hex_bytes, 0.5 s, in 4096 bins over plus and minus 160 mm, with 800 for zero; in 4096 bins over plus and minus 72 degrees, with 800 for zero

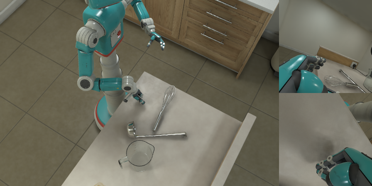R 2 1451 710, 71 51 -49, -25 83 50, 0, tips 10 28 81, 16 31 82, 3 31 82, -6 27 40, -14 27 36. L 67 1314 970, -24 12 -96, -96 13 25, 63, tips 10 8 81, 14 -69 82, 3 -70 83, -8 -70 80, -19 -69 68. Camera 2390, -1 88 47, 100 1 0

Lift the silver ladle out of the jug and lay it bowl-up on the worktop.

8B65A6738889919B59FFF80080080080080080080C7F97F6800800800800800800802803805800800800000800800800800800800800800800800800800800800800
